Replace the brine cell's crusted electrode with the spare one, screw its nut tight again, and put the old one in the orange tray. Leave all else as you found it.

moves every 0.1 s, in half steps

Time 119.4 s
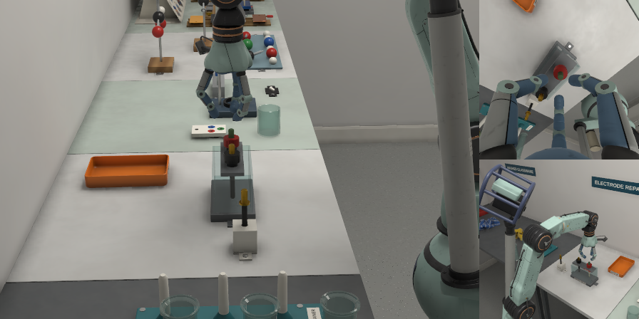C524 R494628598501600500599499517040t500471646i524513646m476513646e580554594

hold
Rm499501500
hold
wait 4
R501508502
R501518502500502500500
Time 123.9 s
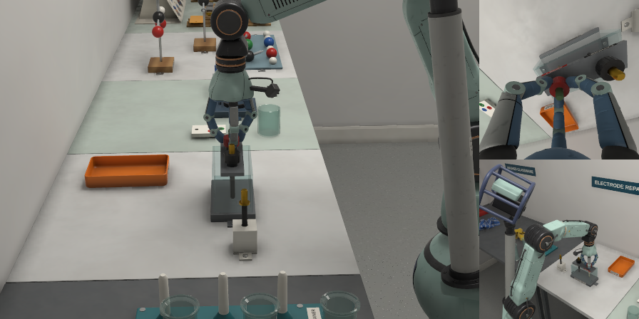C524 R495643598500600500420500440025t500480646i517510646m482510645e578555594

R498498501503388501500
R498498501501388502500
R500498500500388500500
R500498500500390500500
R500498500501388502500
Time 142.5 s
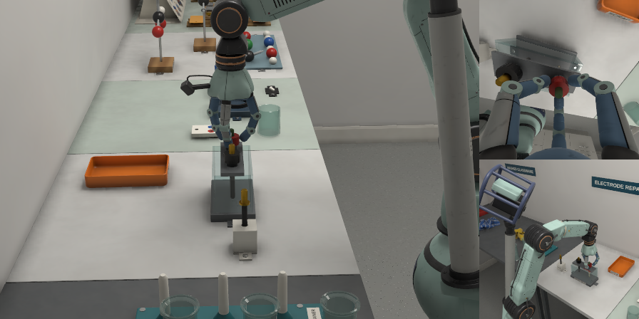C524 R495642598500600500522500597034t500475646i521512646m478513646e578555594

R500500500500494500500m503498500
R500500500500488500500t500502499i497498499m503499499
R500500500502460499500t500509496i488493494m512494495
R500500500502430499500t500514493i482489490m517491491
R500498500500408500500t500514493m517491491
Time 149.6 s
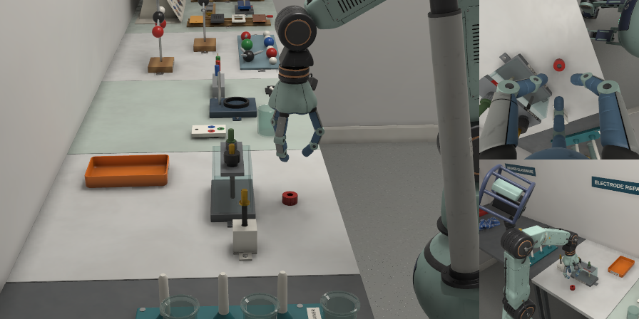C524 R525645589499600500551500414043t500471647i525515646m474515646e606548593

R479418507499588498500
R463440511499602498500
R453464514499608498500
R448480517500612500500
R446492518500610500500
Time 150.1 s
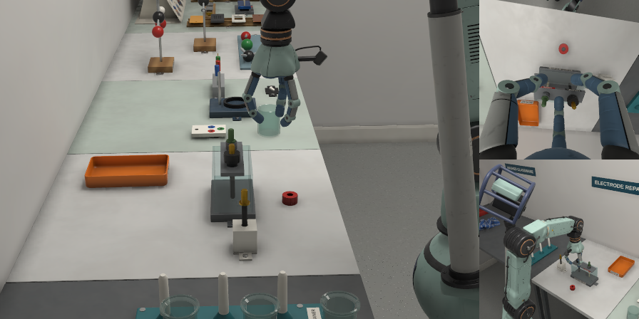C524 R515627592500600500454500411043t500471647i525515646m474515646e601549593

R443498517500610500500
R441500518500608500500
R442502519500610500500
R446508518500608500500
R449516516501598502500
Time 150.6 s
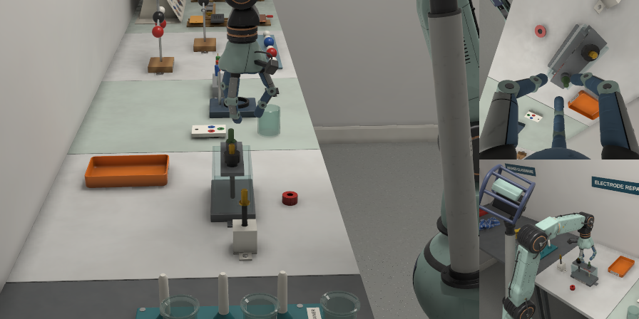C524 R499628597501600500400501496043t500471647i525515646m474515646e585552594

R465534512501566502500
R485550506499530503500
R496546502499510503500
R502530499
R502516499
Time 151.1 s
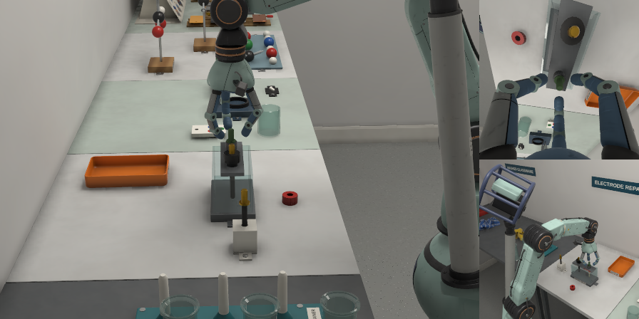C524 R495638599500600500404500528043t500471647i525515646m474515646e579555594

hold
R500500500
hold
Rt500505500i497498501m504498501
R499500498
Rt500505500i496498500m504498500
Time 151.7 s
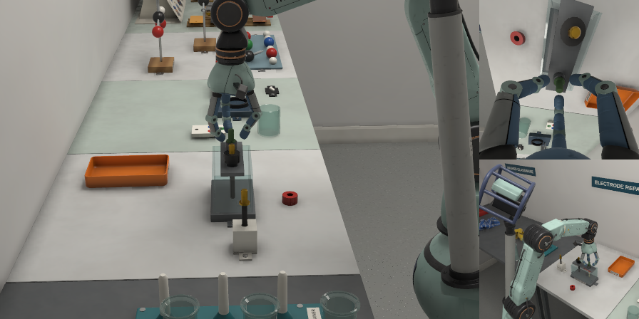C524 R495639598500600500404500527036t500475647i523513647m477513647e579555594

Rt500505500i495497500m505497500
Rt500505500i495497500m505497500
Rt500505500i495497500m505497500
Rt500505500i495497500m505497500
Rt500505500i495497500m505497500
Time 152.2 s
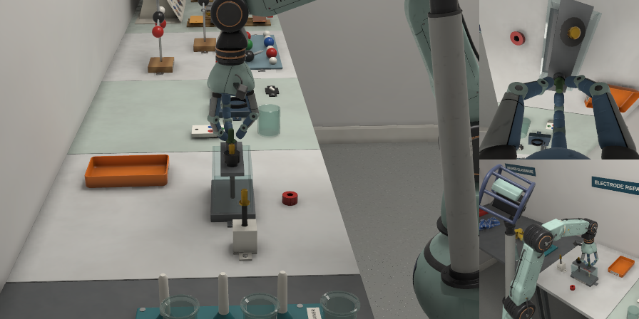C524 R495639598500600500404500527022t500482647i517510647m483510647e579555594

Rt500505500i495497500m505497500
Rt500505500i495497500m505497500
Rt500505500i495497500m506497500
Rt500503499i496498498m504498498
Rt500507496i491495494m509495494
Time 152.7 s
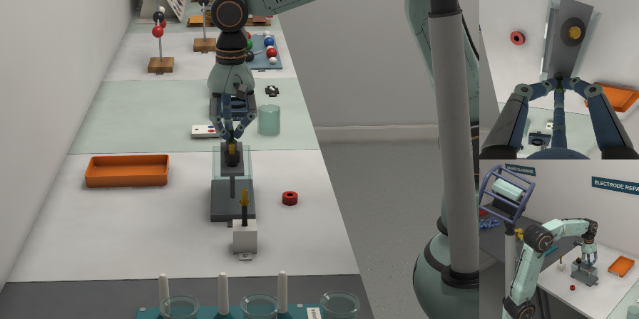C524 R495639598500600500404500527009t500488647i511506647m489506647e579555594

Rt500510494i486492491m514492491
Rt500511494i486492491m514491491
R500500500500498500500
Rt500510495
R500500500500498500500m514492491
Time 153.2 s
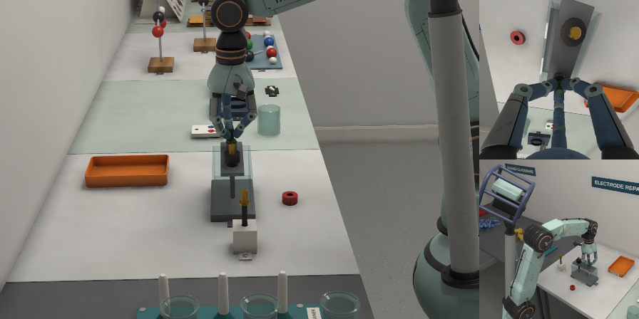C524 R495639598500600500404500526007t500489646i510506646m490505646e579555594

R500500500500496500500i487492492
hold
R500500500500498500500
R500500500500498500500
hold
hold
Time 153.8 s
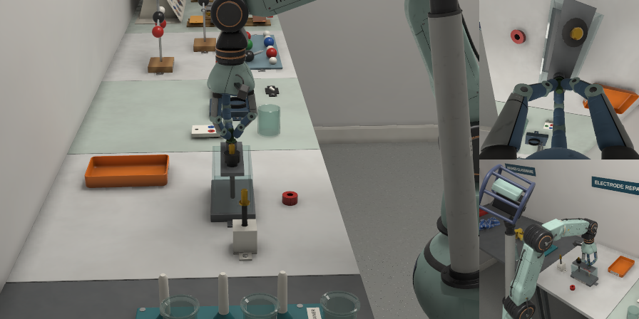C524 R495639598500600500403500524007t500489646i510506646m490505646e579555594

R500488500
R500476500
R500460500
R500446500
R500434500
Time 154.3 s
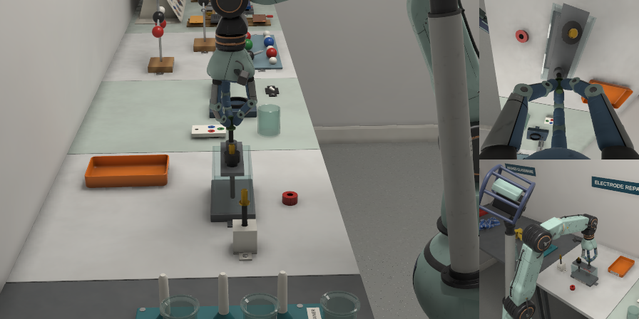C524 R495632598500600500403500524007t500489646i510506646m490505646e581554594

R500428500
R500424500
R500422500t500511494m515492491
R492420502501508502500i485491491
R479424507500518504500
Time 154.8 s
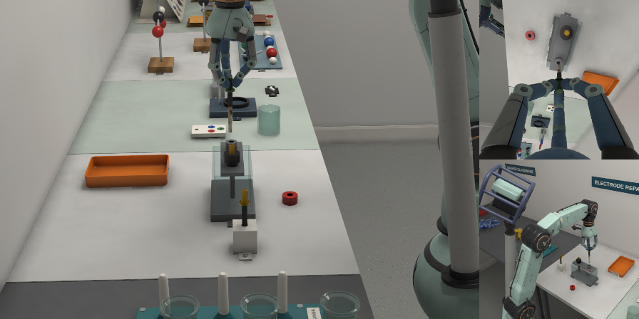C524 R494611598499600500403499525007t500489646i510506646m490506646e581554594

R457436516498536508500
R434454524494552514500
R414476530492568520500
R405496535489576522500
R399506536485580524500
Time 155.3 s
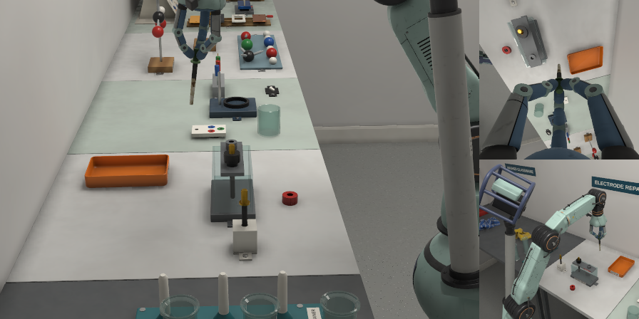C524 R475598605485599498430490571007t500489646i510506646m490506646e567561595

R397512537481582524500
R399522536478578523500
R405536535478572523500
R418552530479562520500
R430566526478554518500
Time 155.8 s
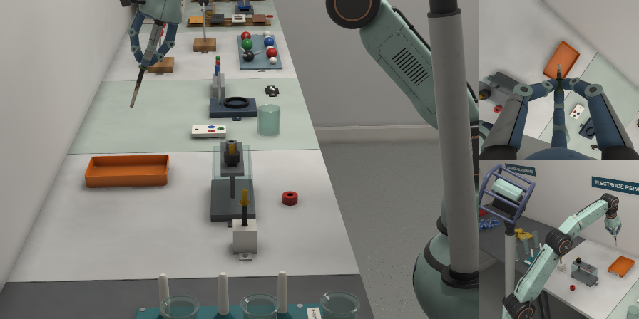C524 R449605614465594498493500600007t500489646i510506646m490506646e553572599

R442578519481542515500
R455584517485534510500
R458590515485530510500
R460590515485528510500
R465586514487526509500
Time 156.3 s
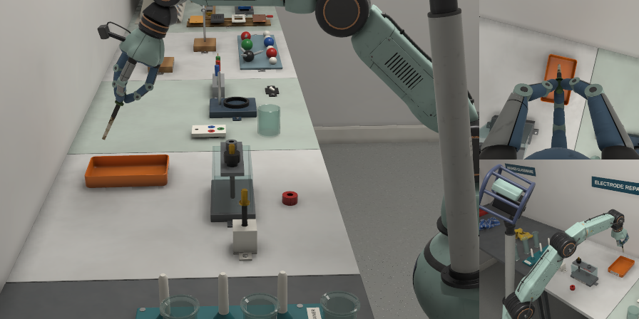C524 R436628618455589497525517595007t500489646i510506646m490506646e549576602

R468578512489524508500
R477556508492516506500
R487534505493510504500
R495514503
R498504501
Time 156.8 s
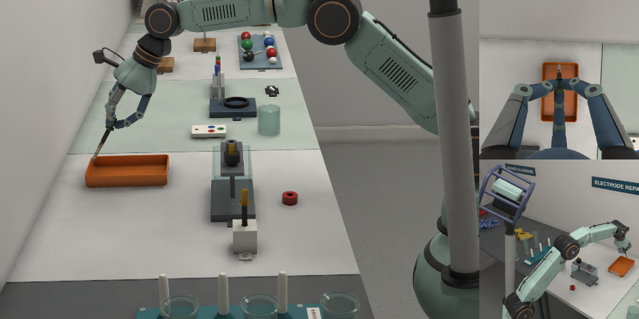C524 R430641620450587496537525589007t500489646i510506646m490506646e546580603

hold
hold
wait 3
R502512499500502500500
R504526500
R507536501500504500500
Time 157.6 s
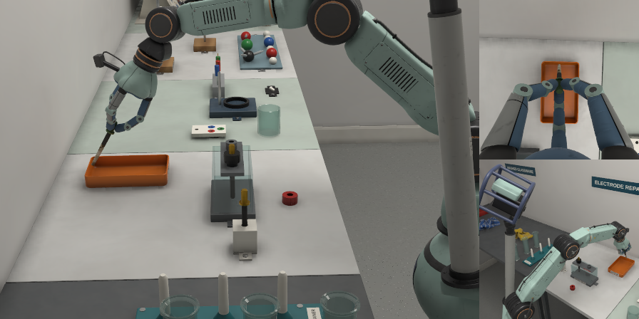C524 R430644620450587497538525589007t500489646i510506646m490506646e546580603

R511540503501506502500
R522540502
R535538502500502504500
R541540501500500504500
R539542502500500504500t500510495i488493493m514493492
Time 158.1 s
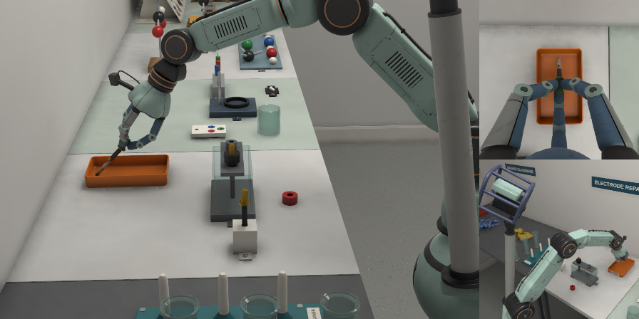C524 R438655621448585498540526588007t500490645i510506646m489506647e551575604

R530542502t500507496i491494495m512494493
R526542502m513493492
R519534501500500500500t500506497m514493491
R512526501m515493491
R507514501
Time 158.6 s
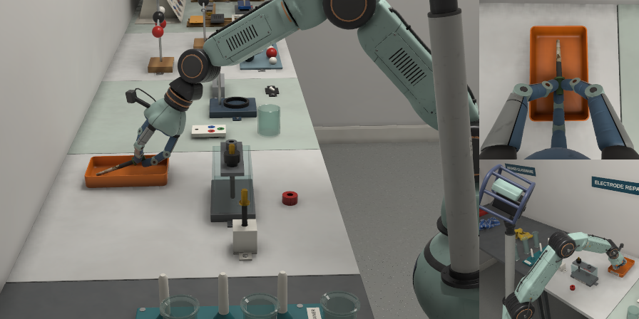C524 R444664621446584499539527588008t500490645i510507646m487506648e553573604

hold
R500502500
hold
R500502500500500500500t500504498i493495496m512495493
R500500500500498500500t500501500i498498499m504498498
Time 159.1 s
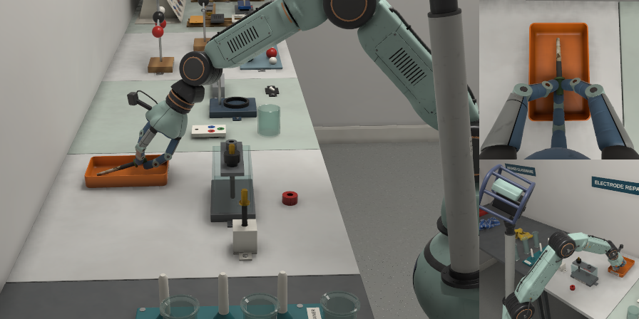C524 R444665621445584499539527588008t500490645i509507646m487507648e554572604

Rt500499500i501500500m499500500
Rt500497500i503501500m498501500
Rt500495500i504502500m496502499
Rt500492501i506503500m496504498
Rm497503498
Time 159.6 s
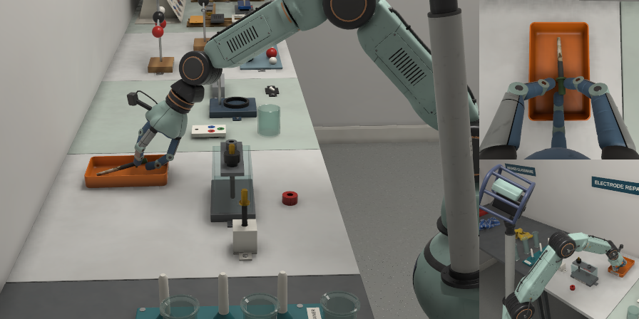C524 R444665621446584498538527588021t500483646i515510646m482510647e554573604

Ri503501501m500501499
Rt500499501
hold
hold
hold
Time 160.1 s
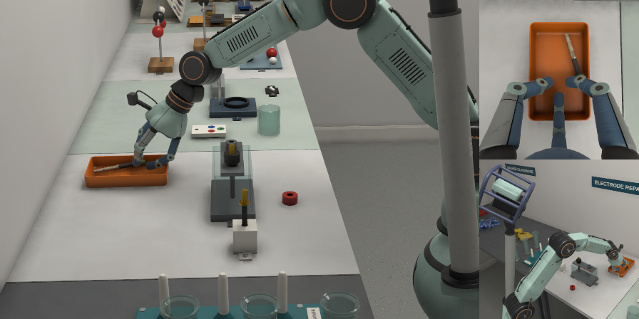C524 R444665621446584498538527588024t500481647i517510647m482510646e553573604

hold
hold
R501490497504496498500t500496500i503501500m497502500
R502474492506492494500
R509450486508484489500
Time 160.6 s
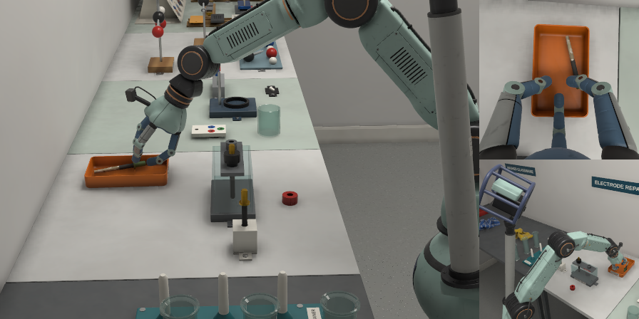C524 R445661620448586498535523591029t500477647i519511647m480511646e554572604

R513430482512478484500
R515410476515474481500
R517402473516470478500
R525404462517462477500
R534412450519454476500
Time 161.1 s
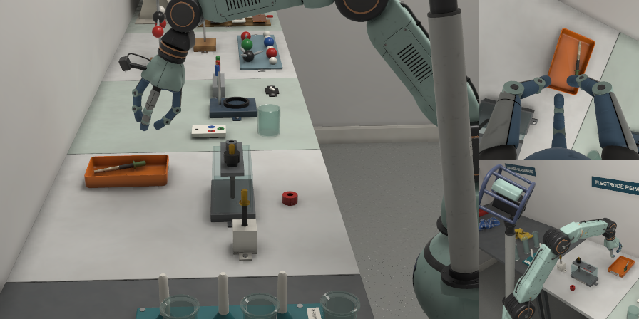C524 R451636612465594499508504600030t500477647i520511647m480512647e558568599

R547432434520444478500
R554454419519436481500
R563476410517432484500
R567494405515430485500
R570500401514428488500
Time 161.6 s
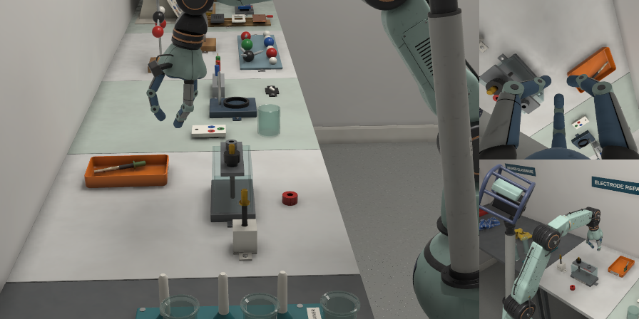C524 R468628589480598500449490585031t500477647i520511647m480512647e566561592

R568502402512430489500
R572502401511430487500
R570502401509430486500
R568500402507430487500
R568500402507430487500
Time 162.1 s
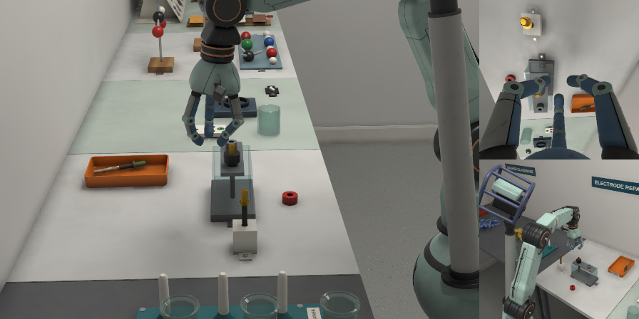C524 R487627563491600500406491534031t500477647i520511647m480512647e575555587

R570504401504428486500
R566510408502432487500
R549532431501448488500
R532554454500466491500
R516564475498482496500
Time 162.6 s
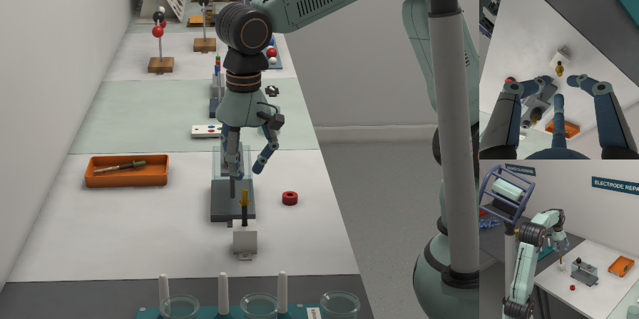C524 R501636544500600501401500486031t500477647i520511647m480512647e577555582

R506562490
R502548499
R500532500
R498516501
hold
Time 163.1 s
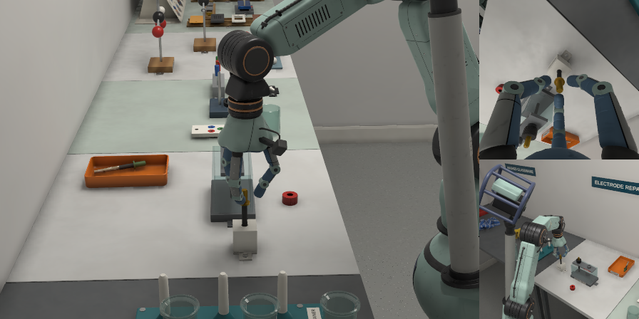C524 R502645544500600500401500485031t500477647i520511647m480512647e575556581

R500500500
hold
Rt500505500i495497500m504498500
R498500501
R495500503t500505500i495497500m504498500
Rt500505500i495497500m504498500
R498500501500498500500t500505500i495497500m504498500
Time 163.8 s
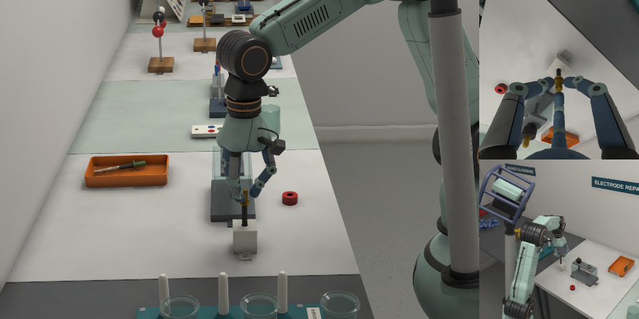C524 R501645544500600500401500485020t500482647i515509647m483510647e575556581

R500500500500496500500t500505500i495497500m504497500
Rt500505500i496497500m504497500
Rt500501500i499499500m505497500
Rt500502499i497498498m501499499
Rt500506497i491495495m507497496
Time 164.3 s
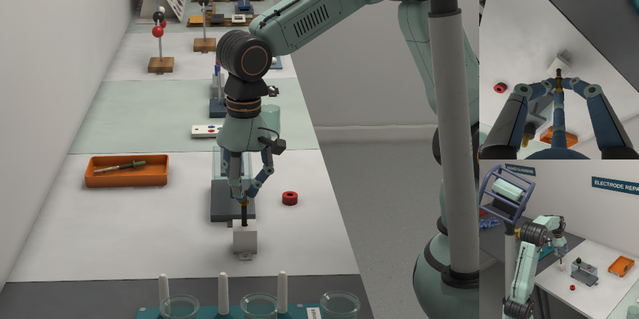C524 R501645544500600500401500483010t500487647i511506648m488506647e575556581

Rt500511495i486492492m511494493
R500498500t500510495
R500488500
R500474500i488492493
R502456499t500508496
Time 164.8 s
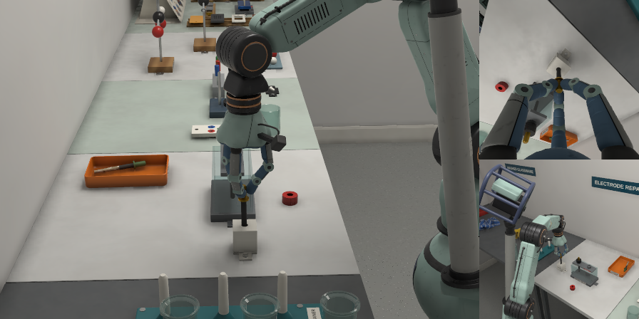C524 R501643544500600500401500483007t500489646i509506647m489506646e575555582

R500438500500498500500
R500424504
R500414513502494499500
R497410536502486499500t500509495i488492492m511494493
R493412556500476500500t500510495i486491491m513493493
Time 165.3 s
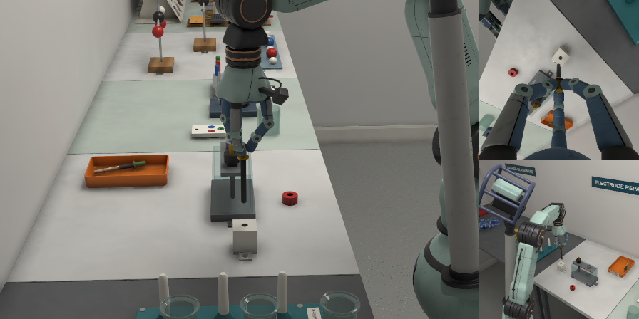C524 R501621548500600500403500477007t500489646i509506647m489506646e580554584

R492424574500462500500t500512494i484490490m514493492
R490434587502448499500t500512493i484490489m515493491
R487452595502430499500
R487472600502416499500
R489488606503404501500
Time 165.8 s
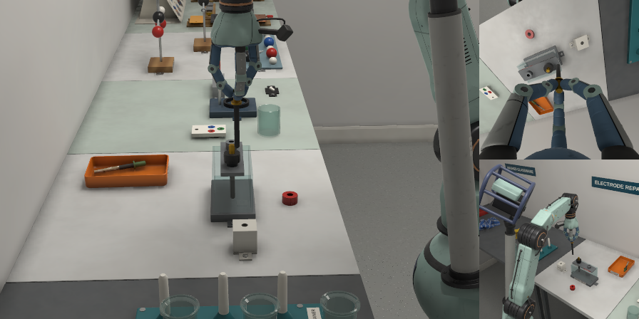C524 R498606571500600499430500429006t500489646i509505646m489506646e582553589

R488498609503400501500
R489502599503406501500
R489506585503416501500
R491504564503436501500
R496502539502462499500
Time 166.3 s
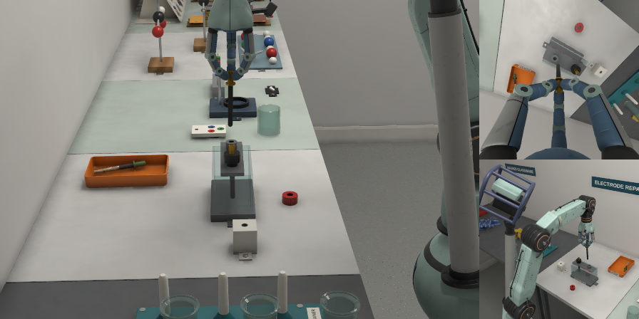C524 R495606595500600500498500400006t500489646i509505646m489506646e581554593

R498502517502482499500
Rt500510495i486491491m513494493
Rt500508496i489492493m510495494
hold
hold
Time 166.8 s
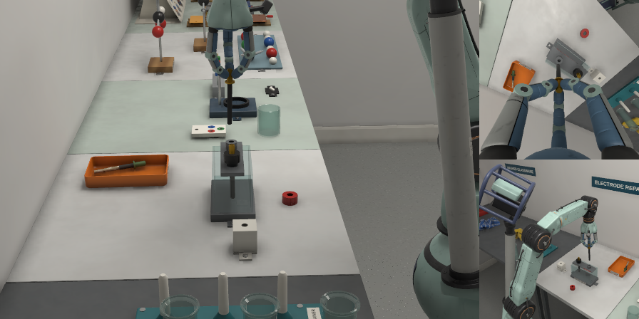C524 R495606598500600500511500401007t500489646i509505647m489506646e580554594

hold
hold
hold
R502510499
R504522500
R504532500
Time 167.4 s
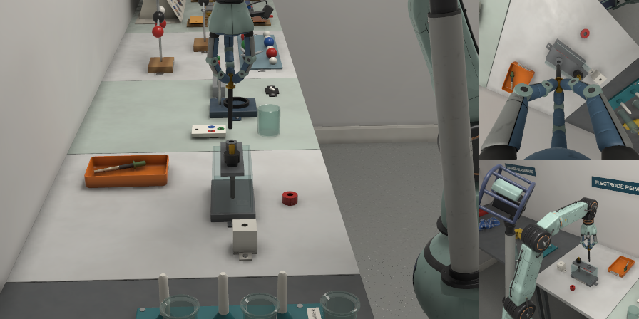C524 R495609598500600500511500401007t500489646i509505647m489506646e581554594

R504538500
R503534501
R500524500
R500516500
R500514500
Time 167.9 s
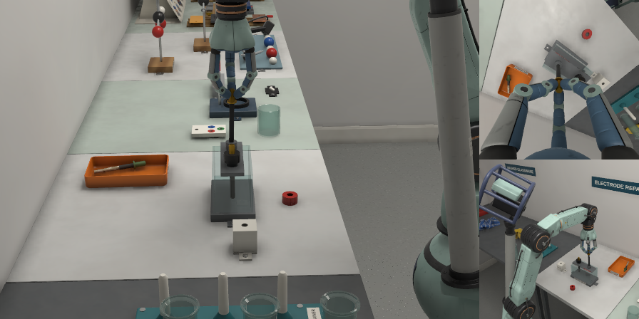C524 R496617598500600500511500401007t500489646i509505647m489506646e582553594

R500508500
hold
hold
R500510500
R500522500
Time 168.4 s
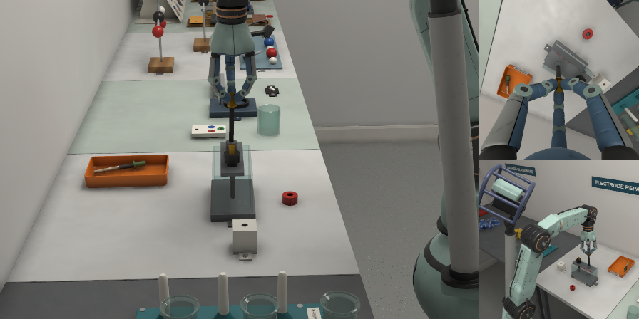C524 R496619598500600500511500401007t500489646i509505647m489506646e582553594

R498536501
R498548501
R498554501
R498554501i488492492m511495494
R500550500i488492493m510496495
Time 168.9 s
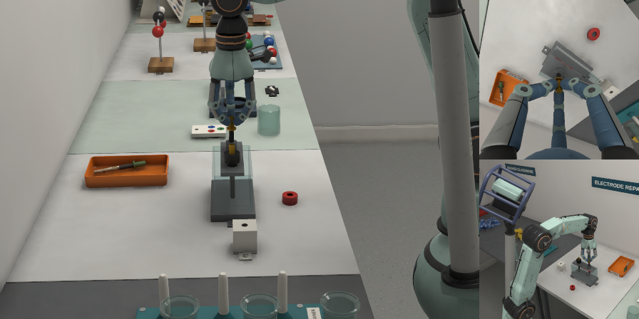C524 R495633598500600500511500401007t500489646i509505647m489506646e580554594

R500542500
R500530500
R500518500
R498506501
hold
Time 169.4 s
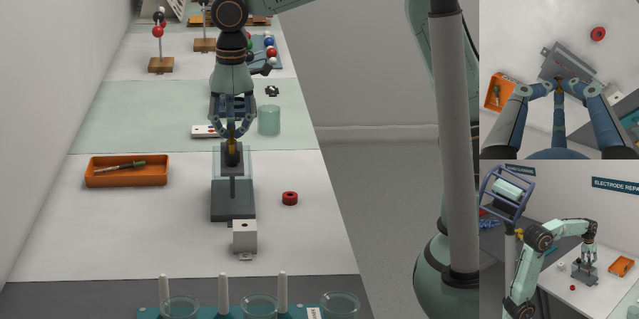C524 R495638598500600500511500401007t500489646i509505647m489506646e579555594

hold
R500502500500498500500t500506497i491494494m508497496
Rt500502499i497498498m503499499
Rt500499500i501501500m499501500
Rt500497500i503501500m497502500
Rt500495500i504502500m496502500
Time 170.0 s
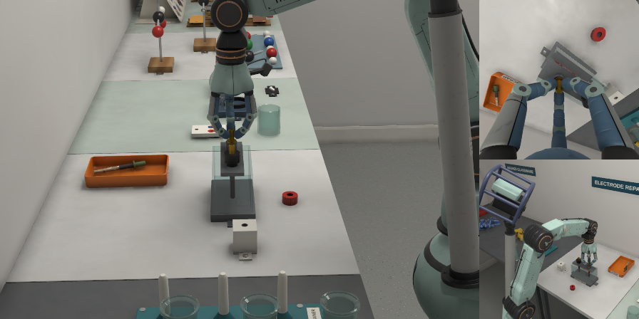C524 R495639598500600500511500401012t500486646i511507647m487507646e579555594

Rt500490500i510505500m492505500
Rt500493500i508504500m495503500
Ri505503500m497502501
Rt500498500m499501501
R500490500500498500500t500491500i507504500m493504500
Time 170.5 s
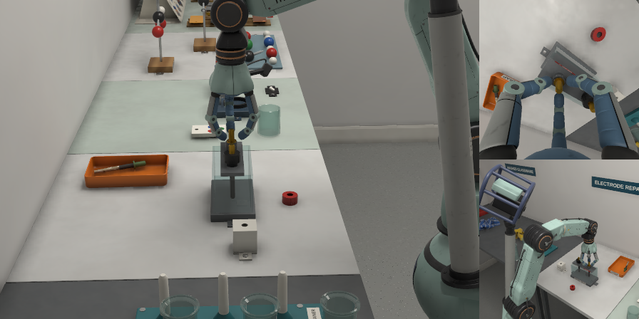C524 R495639598500600500511500401028t500478646i519511647m481511647e579555594

R500478500500494500500i507504500m493504500
R510462497500486500500
R521446493500474500500
R549456485500456500500
R582480475500438500500
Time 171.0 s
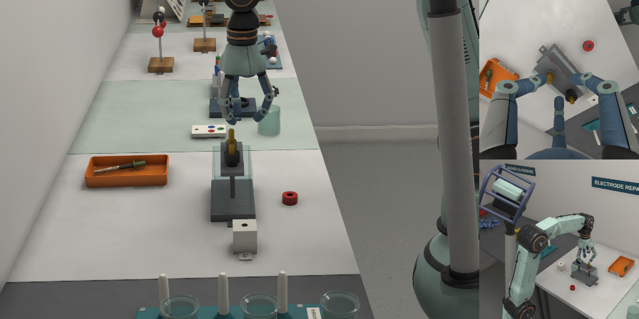C524 R503628596500600500538500407044t500470646i526515647m474515647e586552594

R601502469500430500500
R606516468500426500500
R584544475499434498500
R554576482499448498500
R527596490499464498500
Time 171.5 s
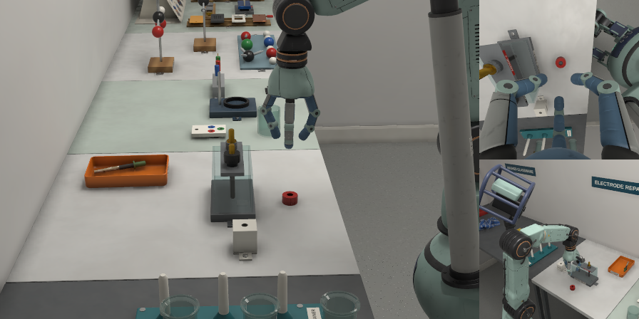C524 R525641589500600500583500445044t500470646i526515647m474515647e607548593

R510604497500476500500
R500596500500486500500
R498580501
R500558500
R502536499
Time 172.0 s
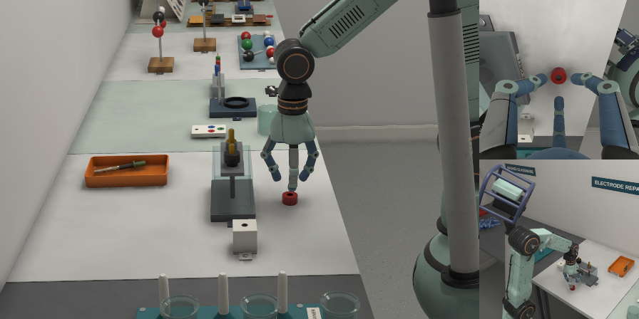C524 R525662589500600500588500453044t500470646i526515647m474515647e597549593

R500518500
hold
hold
R500500500
R500508500
R498516501
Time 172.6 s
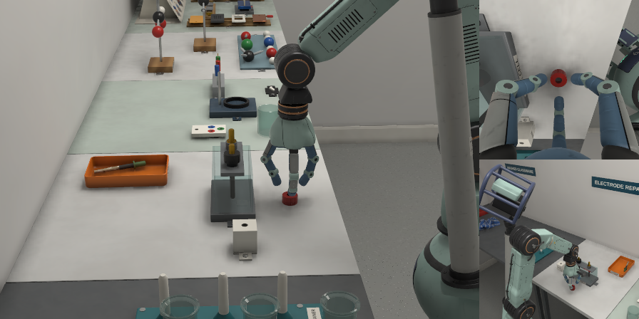C524 R525664589500600500588500452044t500470646i526515647m474515647e595550593

R498524501
R500528500
R500524500
R500518500
R500510500
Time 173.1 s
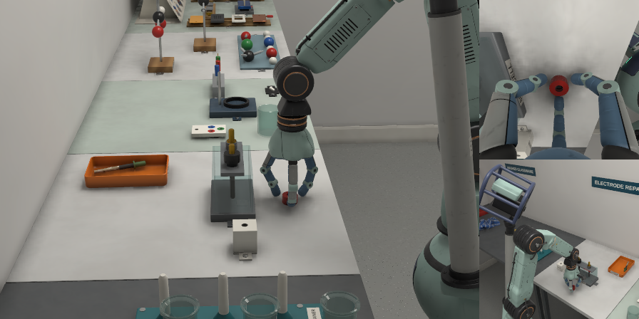C524 R525670589500600500588500452044t500470646i526515647m474515647e590551593

hold
hold
Rt500505500i495497500m504498500
Rt500510500i491495500
Rt500507500i495498500m504498500
Rt500504500i495497500m504497500
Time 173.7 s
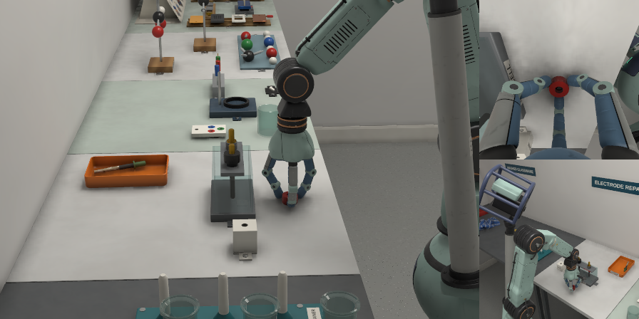C524 R525671589500600500588500452032t500478646i520512647m478513647e590551593

Rt500502500m504497500
Rt500500501i499499500m502499500
Rt500503499i496498498m504498498
Rt500507497i491495496m508496496
Rt500508496i490495495m509495495
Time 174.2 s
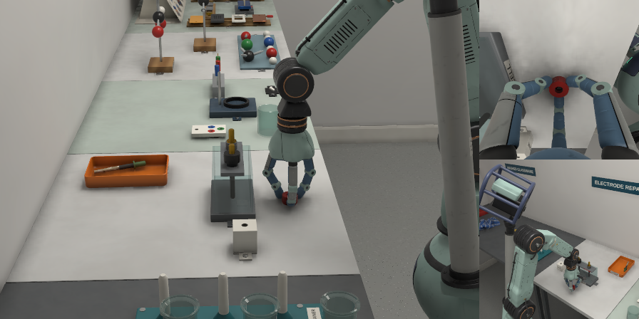C524 R525671589500600500588500452027t500479646i518510647m480511646e590551593

Rt500507497m508495496
hold
Ri492495496
hold
hold
R500490500
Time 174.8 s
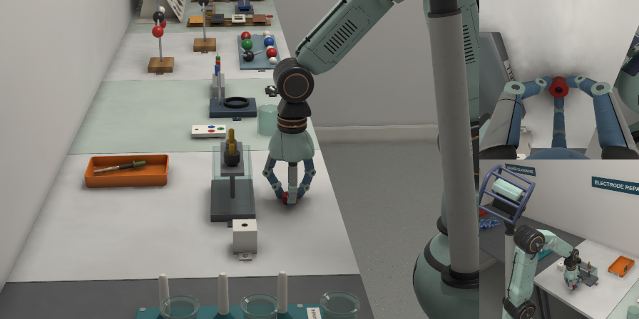C524 R525671589500600500588500452026t500479646i518510646m480511646e590551593

R500474500
R502452499
R502430499
R500410500
R500396500
